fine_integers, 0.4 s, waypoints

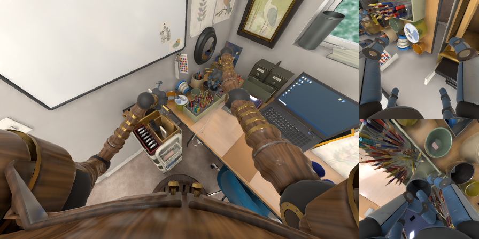R 904 -224 202, -5 5 -100, 71 -70 -7, 0, tips 0 33 119, 42 0 187, 0 4 169, -43 -1 187. L 671 171 285, 70 -8 -71, -71 -15 -69, 195, tips 0 110 179, 110 0 179, 0 -110 179, -110 0 179. Camera 108 6 920, 53 4 -85, 8 -100 0
90387,-22362,20217,-28434,-11843,433,0,0,3347,11909,4220,15,18694,2,384,16892,-4290,-77,18730,67137,17133,28492,-19126,17003,-8644,19540,0,10974,17884,10982,0,17880,-1,-10979,17881,-10979,2,17881

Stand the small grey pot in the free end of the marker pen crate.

90338,-22339,19610,-28430,-11842,447,0,0,3452,12111,3402,0,18497,2,-519,16308,-3452,-83,18536,67127,17129,28491,-19124,17000,-8644,19540,0,10977,17882,10982,0,17880,-1,-10979,17881,-10979,2,17881
